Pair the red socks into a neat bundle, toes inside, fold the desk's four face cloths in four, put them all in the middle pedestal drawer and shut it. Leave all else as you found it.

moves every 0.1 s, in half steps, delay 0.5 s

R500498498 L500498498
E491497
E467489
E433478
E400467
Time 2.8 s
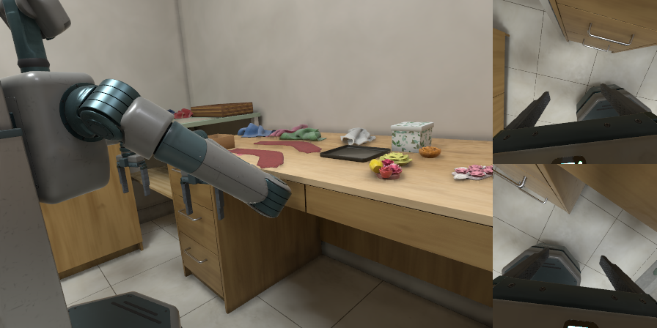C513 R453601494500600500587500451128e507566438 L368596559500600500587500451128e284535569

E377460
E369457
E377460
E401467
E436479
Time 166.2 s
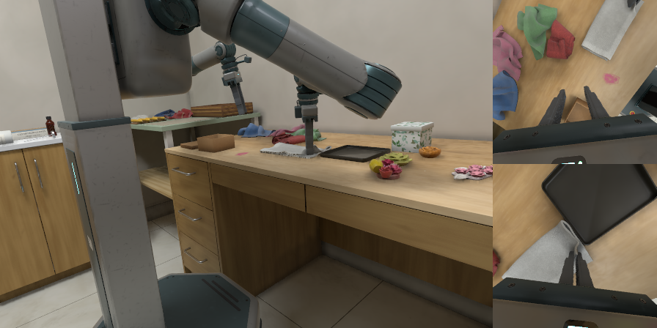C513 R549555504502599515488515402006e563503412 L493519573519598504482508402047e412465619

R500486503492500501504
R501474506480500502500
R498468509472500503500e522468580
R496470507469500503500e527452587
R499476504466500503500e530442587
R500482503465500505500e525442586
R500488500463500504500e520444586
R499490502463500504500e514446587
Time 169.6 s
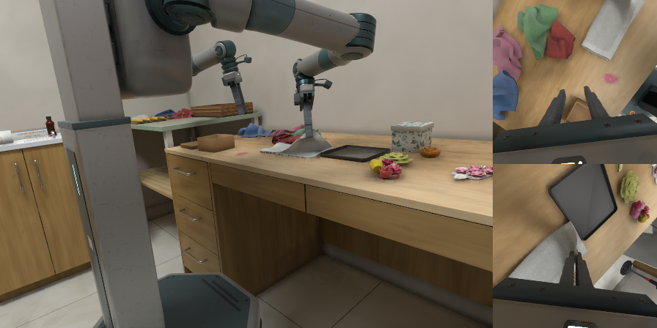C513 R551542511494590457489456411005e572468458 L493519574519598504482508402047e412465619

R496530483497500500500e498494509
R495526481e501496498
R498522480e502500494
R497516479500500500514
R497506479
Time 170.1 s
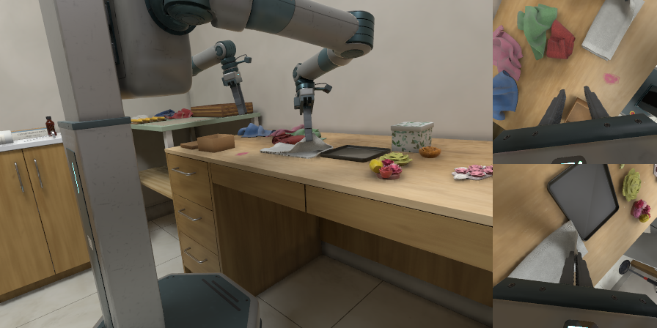C513 R550547510494588454489453412005e571467460 L493520574519598504482508402047e412465619

R496498476500500500520
R496490476
R497484479
R499470486507498501500
R498458493516496500500
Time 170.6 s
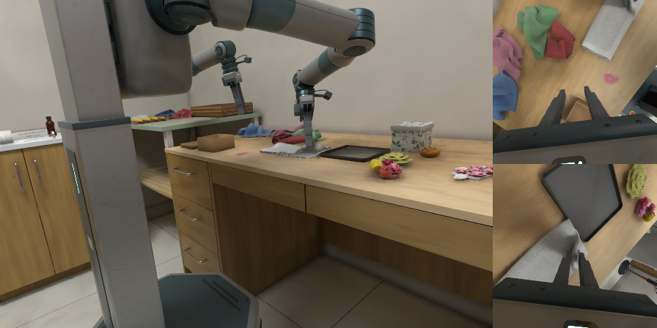C513 R550551506494588453489453412019e572466458 L493520574519598504482508402047e412465618

R500446497526492500500
R498442496530488501500
R498446499530486504500
R496456502526484503503
R494464511523480503500
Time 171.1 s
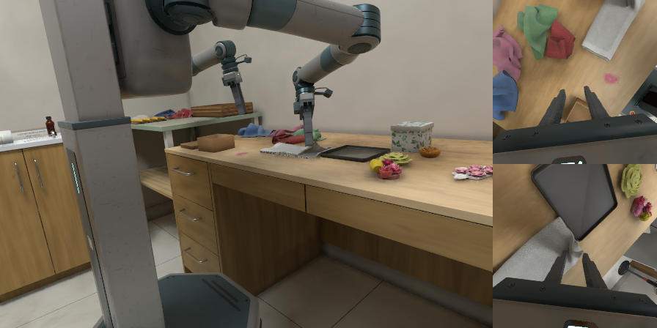C513 R549547503495590457490456411038e575464453 L493520574519598504482508402047e412465619

R490468515522478502500
R487470523522476502500
R484472526520474504500
R480476530519470502500
R478478536519468502503
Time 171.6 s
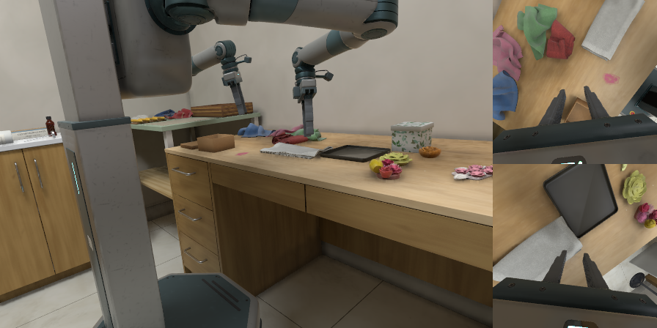C513 R549537503497597475500475403041e579458441 L493519574519598504482508402047e412465619

R474482544517464501500e498492519
R472484547517462501500e497492523
R469488550514460501500
R469492550513460500500
R478494539508472499500
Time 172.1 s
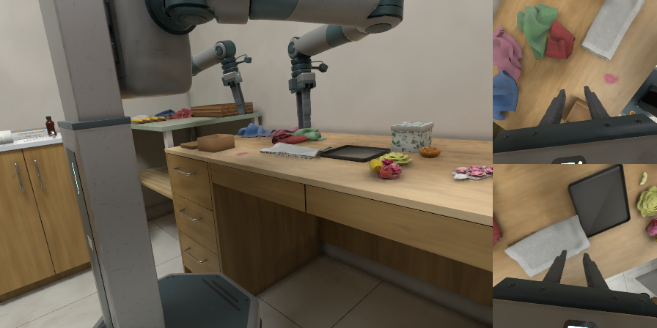C513 R546532509499599489521490403045e579456439 L493519574519598504482508402047e412465618

hold
R495498506
hold
hold
R473516527497490497500 L490498528503502503500
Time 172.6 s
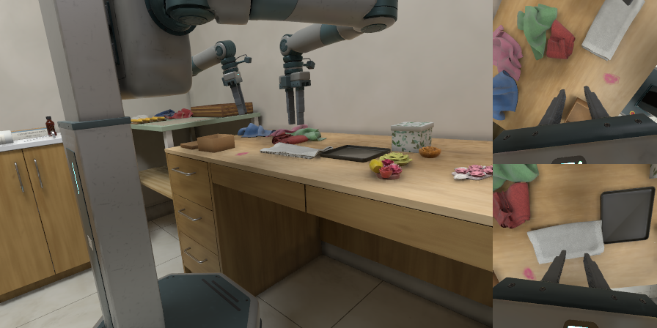C513 R540530520500600499546499411044e578455445 L493520574519598504482508402047e412466619

R447534558492482494500 L481498557505504507500
R428548581488476493500 L476500579505506509500
R427552585489476491503 L475500583505506509500
R435550573491478492500e443526614 L477498575506508508500
R445548561494480495500e447524593 L479496566506508508500
R458542548495486496500e454524571 L484496554505508507500
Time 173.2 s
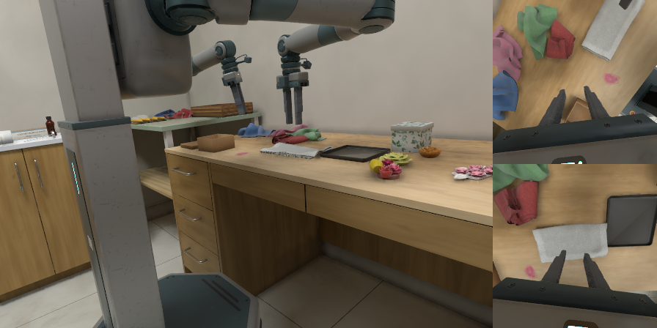C513 R538531523501600499550499414044e576456452 L493519576518598505481509402047e410465619

R467542537497490497500e462526552 L488498547505506504500
R477540525e472528534 L491498539503508503500
R483538517e479526522 L491498534503508503500
R490536510e486522514 L490498528502508501500
R492534506 L492498522502510501500
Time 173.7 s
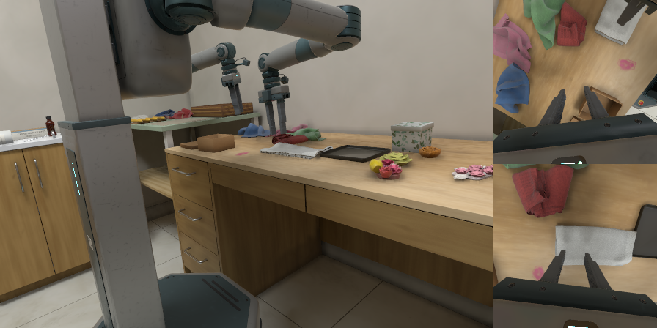C513 R524542539506599492563489423047e565461475 L488520592512599508476511404047e402462620

R493532505 L494496516502510501500
R495528503 L498496512502510501500
R497520500
hold
L498498499
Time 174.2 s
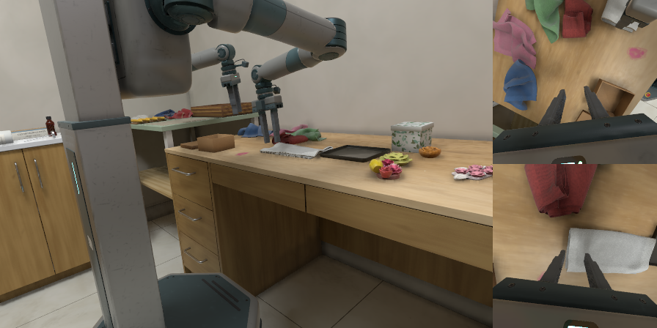C513 R520550544508599490566488425047e560466481 L486520600511599509470512405047e398461620

hold
hold
hold
hold
hold
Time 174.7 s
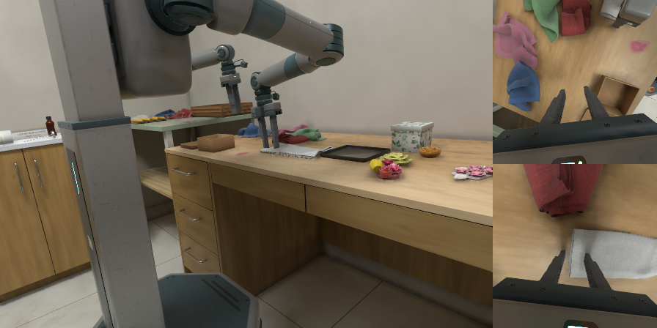C513 R519555545507599491566488425047e559469482 L486520603510599509465512407047e398460620

R501498496 L501496496
hold
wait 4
R501502498
R501504498
R500506497
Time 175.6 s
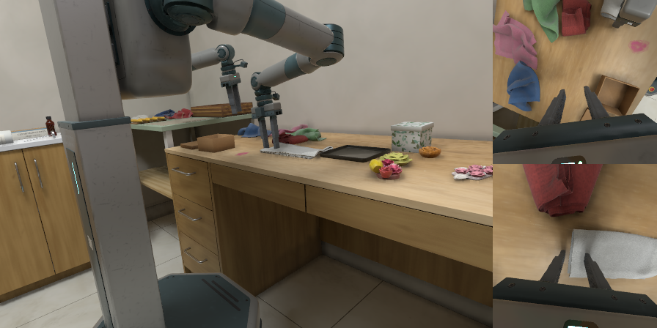C513 R519555545507599491566488425047e559469481 L486520603510599509465512407047e398460620

R500506497
hold
R501504496
R504502493
R505502491498500499494
R507502488
R509502486497500497500 L501498496
R507502488497500497494
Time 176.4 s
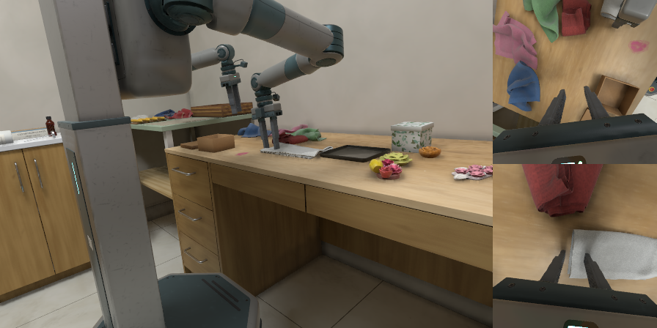C513 R520556545508599491566488425047e559470481 L486519602510599509465512407047e398460620

R507500488495500496500
R506500489495500496494
R509502489495500496500
R508502491497500495494
R509500489497500495500
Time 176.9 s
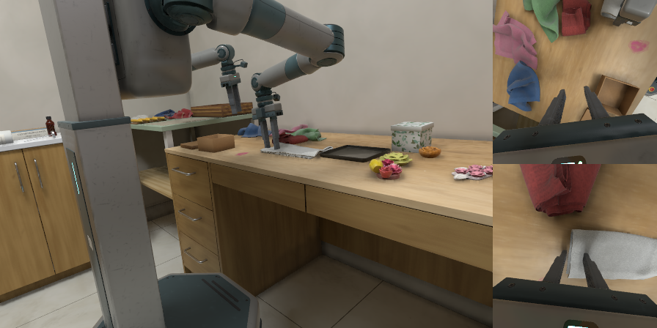C513 R521556544508599490566487426035e560469481 L486520602510599509465512407047e398460620

R506502489494500495494
R505502491495500496500
R504502493497500497494
hold
R501502496500500500496
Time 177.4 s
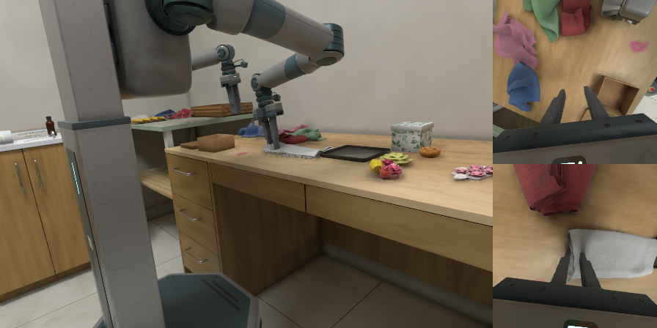C513 R522556542511598487565483426023e559469482 L486520602510599509465512407047e398460620

R500504497
R500504497500500500497
hold
hold
hold
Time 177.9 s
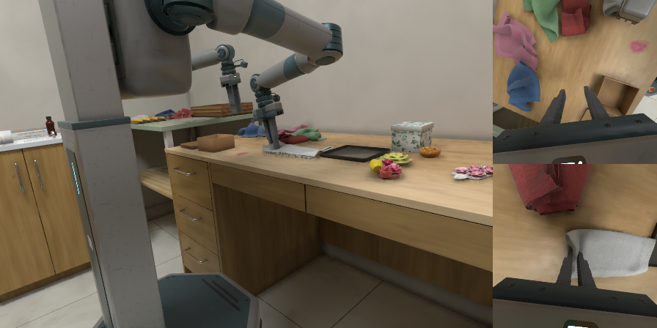C513 R523556541514598484565479427008e559468482 L486520602510599509465512407047e398460620

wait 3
R496492502
R489482507
R483480514
R478482521
R477484522
R479484519502500501500
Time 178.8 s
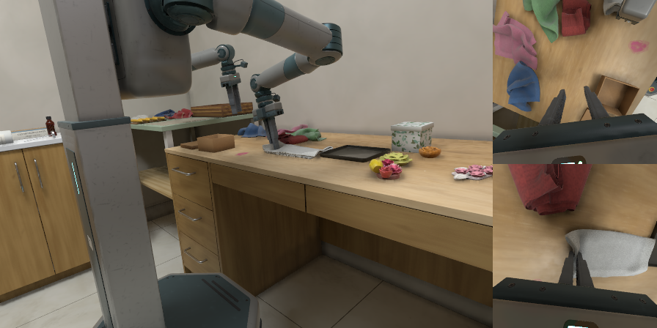C513 R523556541514598484565479427007e558468483 L486520602510599509465512407047e398460620

R490476510505500504500
R503466497508500506500
R514456483512500510500
R519448474515500513500
R525448466517500514500
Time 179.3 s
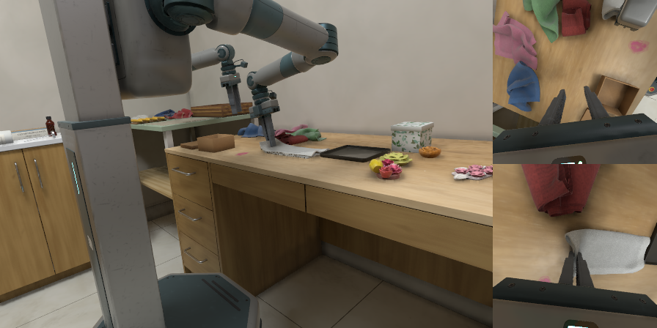C513 R519552545513598484565479427007e556467487 L486520602510599509465512407047e398460620

R530448463517500514500e554478418
R534454458516500516500e554480409
R540458455517500517500e554486397
R541468451519500518500e549496390
R542476449519500518500
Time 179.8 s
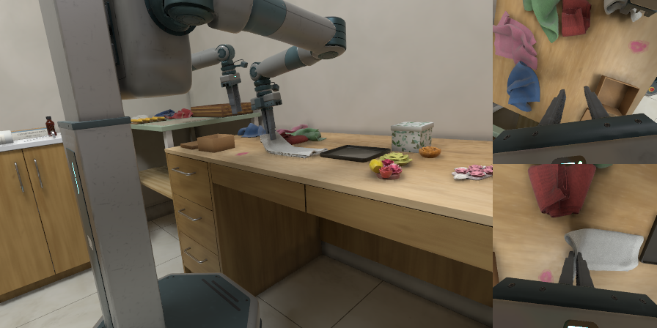C513 R521544543507600493566490425007e563464477 L486520602510599509465512407047e398460620

R542482446519500518500
R543488445519500518500
R546498444522500518500
R547508443523500519500
R547518443523500522500
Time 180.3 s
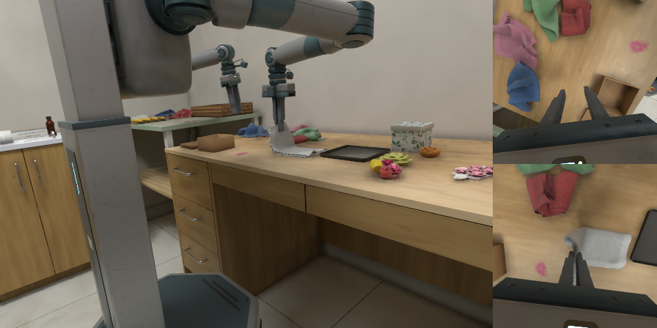C513 R529536534495600506566508425007e574461456 L486520602510599509465512407047e398460620

R544524446522500521500
R539528452520500519500
R534530458519500515500
R529532464517500514500
R525534469515502513500
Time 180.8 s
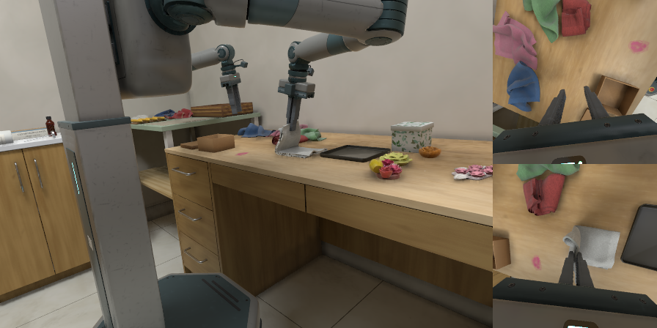C513 R539536522482596521564528428007e579465428 L486520602510599509465512407047e398460620

R520536472514502511500e488520446
R516534477512500510500e489516460
R510524485
hold
hold
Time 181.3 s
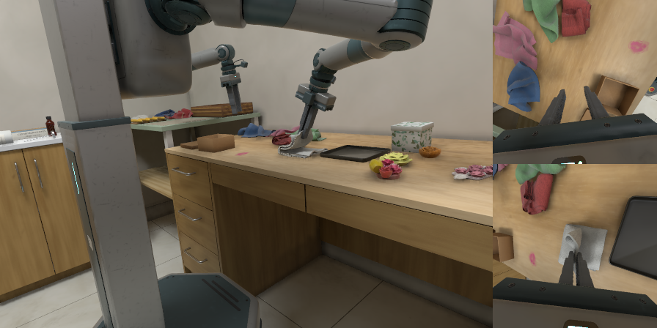C513 R546543514471590533559544433007e577471407 L486520602510599509465512407047e398460620

hold
hold
hold
hold
R497498500
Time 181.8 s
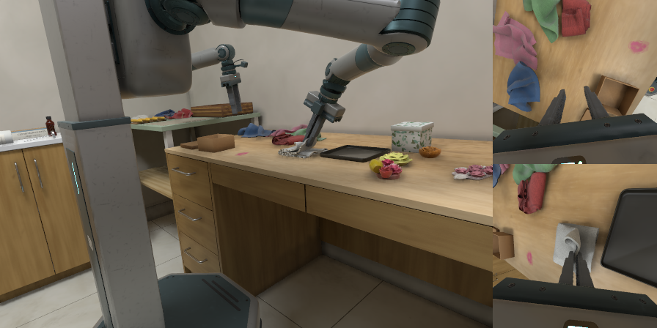C513 R548548511467586538557550435007e576473402 L486520602510599509465512407047e398460620

R496498502
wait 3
R501504496
R504510493
R506514489
R505514491
R504510493
hold
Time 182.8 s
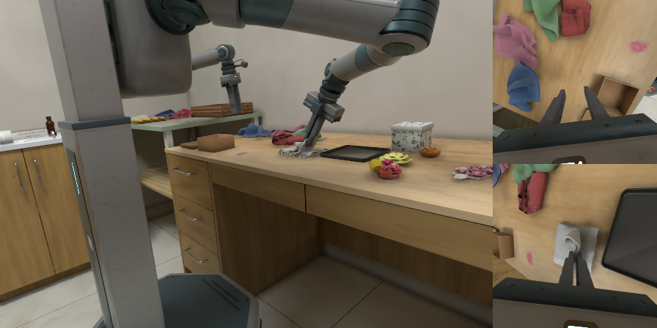C513 R548548511467587538557550435007e576473402 L486520602510599509465512407047e398460620

hold
hold
R498496496495500496507
R502496491491502492521
R506494489486502489500
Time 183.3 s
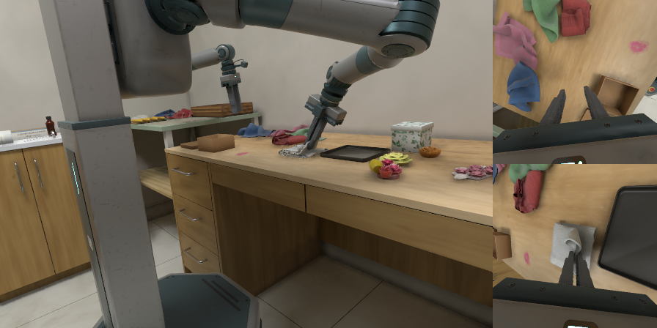C513 R549550510467586538557550435007e575474401 L486520602510599509465512407047e398460620

R511492486486502489503
R514492483488500490500
R517492476489500491503
R520490472491500492500
R522488467491500492500
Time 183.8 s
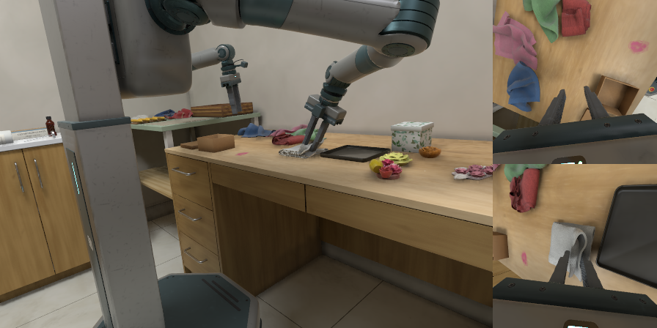C513 R550550508470589534558545433028e576473402 L486520602510599509465512407047e398460620

R524480465491500492500
R528472463491500492500
R528464466492500491500
R525460469492498491503
R519458477492498491500
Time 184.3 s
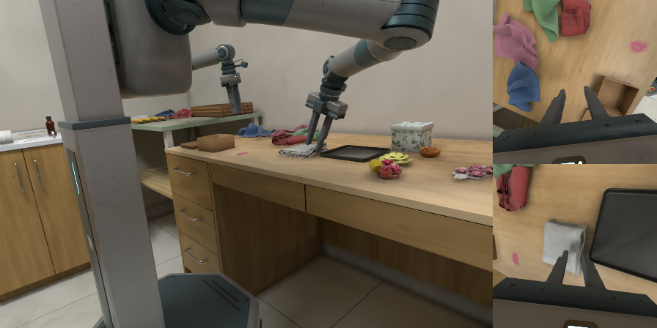C513 R554549504476593527561536429034e576469402 L486520602510599509465512407047e398460620

R513458485494496492500
R510460490495494493500e506472508
R512460495496490492503
R514460499498486490500
R514460501499482489500
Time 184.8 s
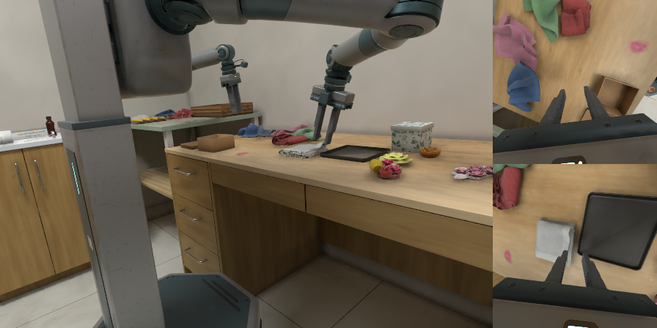C513 R559542497482596521563528428037e577464399 L486520602510599509465512407047e398460620

R517460504499478489500
R519462505502474488504
R519462508502470488500
R521462509503466487500
R521460512504464485500
